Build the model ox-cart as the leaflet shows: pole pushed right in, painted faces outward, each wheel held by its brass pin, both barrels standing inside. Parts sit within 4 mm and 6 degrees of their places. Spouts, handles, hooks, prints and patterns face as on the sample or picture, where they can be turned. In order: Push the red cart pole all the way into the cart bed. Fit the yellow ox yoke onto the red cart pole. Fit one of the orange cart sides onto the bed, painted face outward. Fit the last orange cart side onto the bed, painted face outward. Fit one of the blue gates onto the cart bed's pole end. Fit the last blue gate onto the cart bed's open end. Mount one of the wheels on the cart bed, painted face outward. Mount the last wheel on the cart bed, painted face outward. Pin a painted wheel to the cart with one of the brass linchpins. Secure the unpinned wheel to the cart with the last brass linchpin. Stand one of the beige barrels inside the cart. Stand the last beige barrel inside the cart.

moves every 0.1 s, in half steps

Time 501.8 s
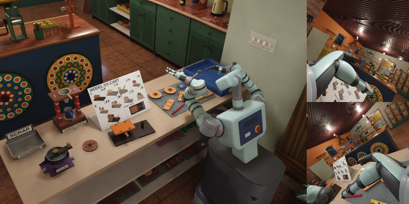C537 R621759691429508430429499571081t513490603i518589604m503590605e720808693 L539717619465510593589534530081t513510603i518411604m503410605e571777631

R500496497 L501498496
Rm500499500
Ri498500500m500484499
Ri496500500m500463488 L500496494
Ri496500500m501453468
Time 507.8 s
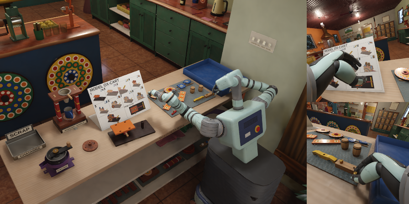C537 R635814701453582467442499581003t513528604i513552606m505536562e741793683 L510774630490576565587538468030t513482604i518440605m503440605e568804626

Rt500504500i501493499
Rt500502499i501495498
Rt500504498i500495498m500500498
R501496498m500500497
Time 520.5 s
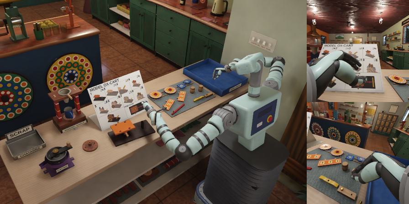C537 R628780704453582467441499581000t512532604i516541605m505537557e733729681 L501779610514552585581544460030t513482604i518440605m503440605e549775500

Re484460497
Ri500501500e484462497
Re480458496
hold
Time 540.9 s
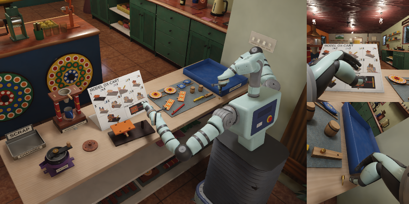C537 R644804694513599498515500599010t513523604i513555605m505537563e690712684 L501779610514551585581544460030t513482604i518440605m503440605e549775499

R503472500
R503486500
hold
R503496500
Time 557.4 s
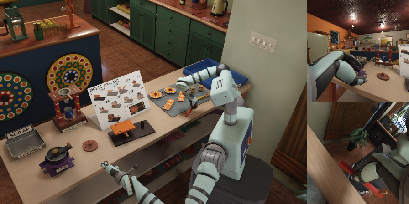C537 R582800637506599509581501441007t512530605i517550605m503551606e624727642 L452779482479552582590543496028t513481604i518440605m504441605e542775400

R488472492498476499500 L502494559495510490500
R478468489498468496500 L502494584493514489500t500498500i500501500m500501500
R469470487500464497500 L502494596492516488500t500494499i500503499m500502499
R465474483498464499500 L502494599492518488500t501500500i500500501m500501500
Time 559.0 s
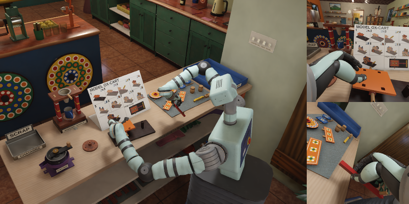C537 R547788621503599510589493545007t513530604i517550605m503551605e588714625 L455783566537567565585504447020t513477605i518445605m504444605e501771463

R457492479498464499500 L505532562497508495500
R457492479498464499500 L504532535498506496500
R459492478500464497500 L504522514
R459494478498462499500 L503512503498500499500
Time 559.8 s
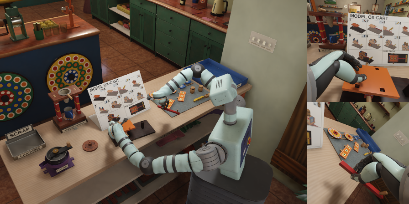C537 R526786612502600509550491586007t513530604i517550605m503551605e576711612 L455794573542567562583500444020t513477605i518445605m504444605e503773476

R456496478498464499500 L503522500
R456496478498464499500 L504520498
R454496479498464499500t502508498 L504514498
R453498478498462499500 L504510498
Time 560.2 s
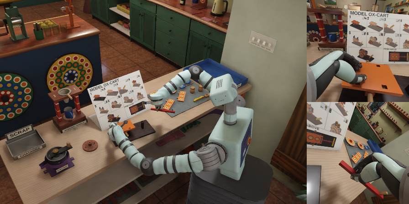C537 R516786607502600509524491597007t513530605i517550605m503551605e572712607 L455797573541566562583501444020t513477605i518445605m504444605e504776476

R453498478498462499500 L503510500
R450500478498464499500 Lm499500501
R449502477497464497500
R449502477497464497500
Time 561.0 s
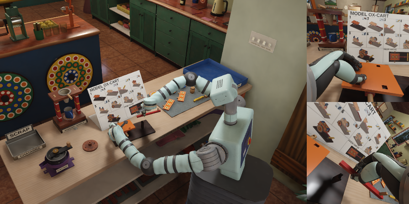C537 R492790597502600507468494594007t513530605i517550605m503551605e564719599 L455797573541566562583501444020t513477605i518445605m504445605e504776477

R463528484497470500500 Lm498498503
R477534491500476500500
R487538494499486502500 L504510498
R494536498 Lm498497502
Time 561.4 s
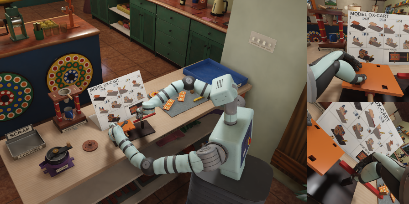C537 R487798595501600506454495589007t513530605i517550605m503551605e562725598 L455797573541566563583501444020t513477605i518445605m504445605e504776476

R498526499
R498516499500500500500
Lm497497502
hold
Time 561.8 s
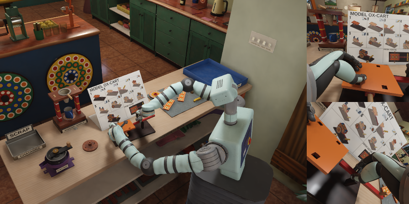C537 R487801594501600506454495589007t513530605i517550605m503551605e561728597 L455797573541566563583501444020t513477605i518445605m503445605e504776476

R502498501
hold
Lm498496502
hold
Lm498496501
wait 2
R499500502498500496500 Lm499496502
R499500502498500493500
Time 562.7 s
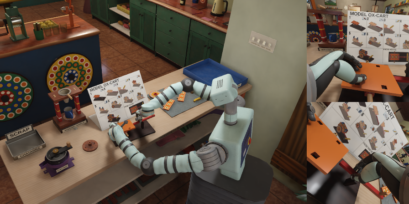C537 R487802594503600506454497589007t513530605i517550605m503551605e561729597 L455797573541566562583501444020t513477605i518445605m503444604e504776477

R498500499498500493500
R498500499498500493500
R500500500498500493500
hold
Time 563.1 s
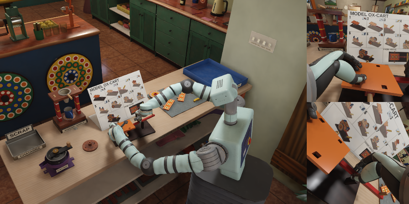C537 R487802594508600504454500589007t513530605i517550605m503551605e560730596 L455797573541566562583501444020t513477605i518445605m504444605e504776476

Lm498496503
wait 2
R500498500498500499500
R498500499
hold
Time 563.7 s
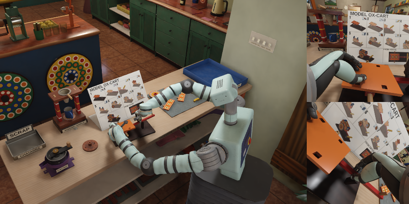C537 R486802594509600504454501589007t513530605i517550605m503551605e559730595 L455797573541566562583501444020t513477605i518445605m503445605e504776476

R500498500
R497498500499500502500 Lm498495503
R496498499
R496498499499500502500
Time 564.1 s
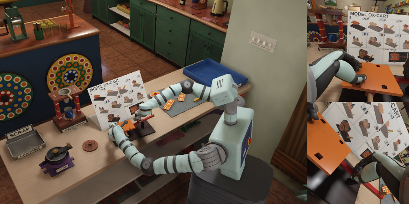C537 R486802594508600503454501589007t513530605i517550605m503551605e559731595 L455797573541566562583501444020t513477605i518445605m503445605e504776476

R497498497
R498500499500500503500
Lm498495502
R499498502499498502500
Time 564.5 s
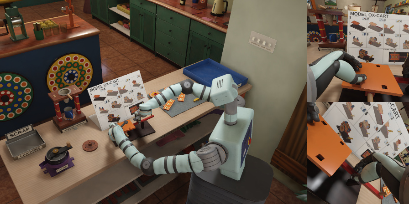C537 R485802593507600503454501589007t513530605i517550605m503551605e559731595 L455797573541566562583501444020t513477605i518445605m503445605e504776476

hold
hold
R500498500501500498500
hold
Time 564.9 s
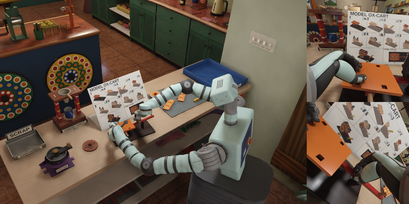C537 R485802593507600503453501588007t513530605i517549605m503551605e559731595 L455797573541566562583501444020t513477605i518445605m503444605e504776476

R500500500497498503500
R500502500496498507500
R502502501496502507500
R501502498497506503500e502510504
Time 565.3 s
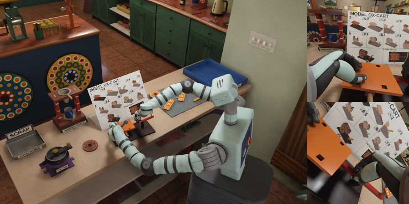C537 R485803593503600501453501588007t513530605i517549605m503551605e560731597 L455797573541566562583501444020t513477605i518445605m503444605e504776476

R500502500497504503500e502512507 Lm498495502
R500502500496500507500
R500504500495498509500
R502506501495498509500
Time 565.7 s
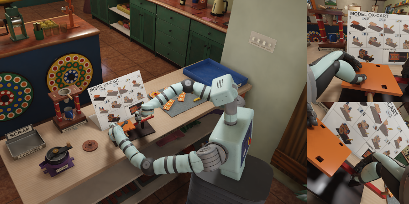C537 R485803593498600498454501589007t512530605i517549605m503551605e561732600 L455797573541566562583501444021t513477605i518445605m503444605e504776476

R500506500495498506500
hold
hold
hold
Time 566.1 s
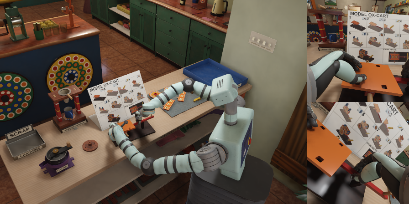C537 R485803593495600496453501588007t513530605i517549605m503551605e562732602 L455797573541566562583501444021t513477605i518445605m503444605e504776476

R500498500501500496500
R500496500
R500498500500500500500 Lm498495503
R500500500498500506500
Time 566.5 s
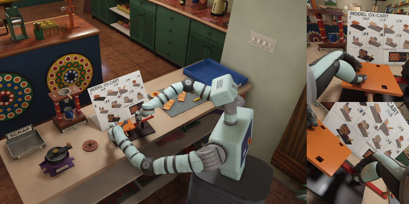C537 R485803593496600496454502589007t513530605i517549605m503551605e562732601 L455797573541566562583501444020t513477605i518445605m503445605e504776476

R500500500496502507500
R501500498496504505500
R500502500497502503500
R500504500495500506500
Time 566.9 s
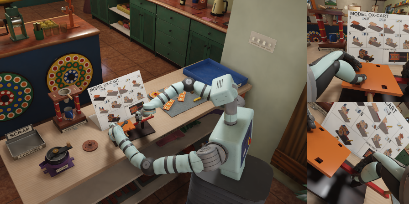C537 R485803593492600494455502589007t512530605i517549605m503551605e563732603 L455797573541566562583501444020t513477605i518445605m503444605e504776476

R500508500492498512500
R500510500491498516500
R502508501494500510500
hold
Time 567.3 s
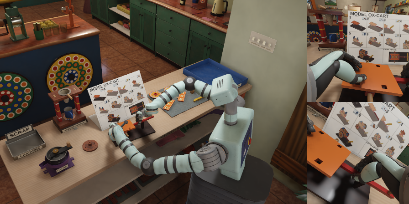C537 R485804593483598489454502589007t513530605i517549605m503551605e565733607 L455797573541566562583501444020t513477605i518445605m503444605e504776476

hold
R503498503505504488500
R507492504508510481500
R506494502503508490500
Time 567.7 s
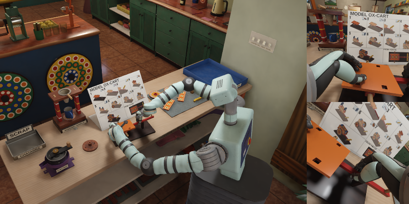C537 R485804593491599493458503591008t515530605i518550605m503551605e563732604 L455797573541566563583501444020t513477605i518445605m503445605e504776476

R504498501497502503500
R506498502498502506500
R504500501499504504500
R503502500496502505500
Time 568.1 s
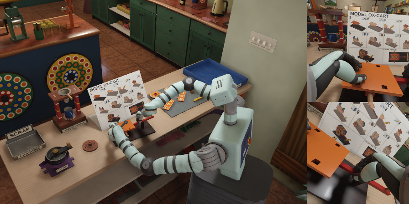C537 R486804593487599492459502591008t515530605i518550605m503552605e564732605 L455797573541566562583501444020t513477605i518445605m503445605e504776476

R504502501495500506500t498507498
R504506501492500512500
R504510501490500515500 Lm499494502
R503508503494498510500
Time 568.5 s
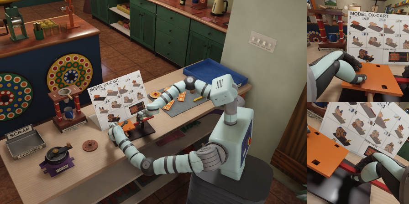C537 R486805593479597486459504591007t513531605i518550605m503551605e566733609 L455797573541566562583501444020t513477605i518445605m503444605e504776476

R502504501
hold
hold
R507498504500500494500
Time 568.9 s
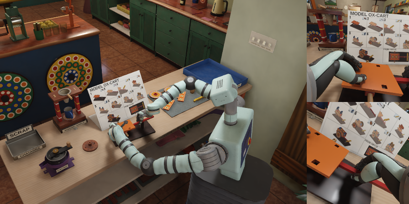C537 R486805593478596486458504591006t513531605i518550605m503550605e567733610 L455797573541566562583501444020t513477605i518445605m504444605e504776476

R512494508499502492500 Lm498494503
R509496508498500499500
R506498505496500505500 Lm497494503
R506500502496502505500
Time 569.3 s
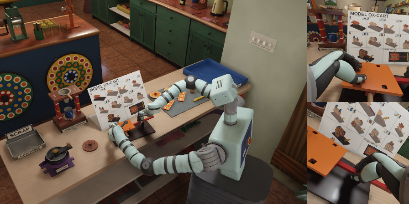C537 R487805594478596484459506591007t513531605i518550605m503550605e568732611 L455797573541566562583501444020t513477605i518445605m504444605e504776476

R504502501498504506500
R503502500498504506500
R500502500495500506500
R500506500492498512500t500504499i500494499
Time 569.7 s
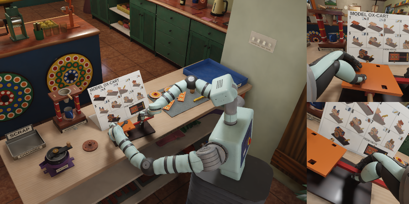C537 R487806594473594481459506591005t512532604i517549605m503550605e569733613 L455797573541566562583501444020t513477605i518445605m503444605e504776476

R502508501491498516500t501503499i500495499
hold
R500500500497500503500t501503499
R500500500
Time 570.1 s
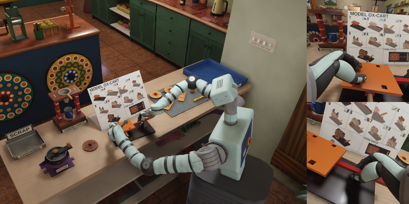C537 R487807594467592478459507591002t513533604i518547605m503550605e571736616 L455797573541566562583501444020t513477605i518445605m503444605e504776476

Lm498494503
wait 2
R505496504501500496500
R509494505501500490500
R505496504498500496500
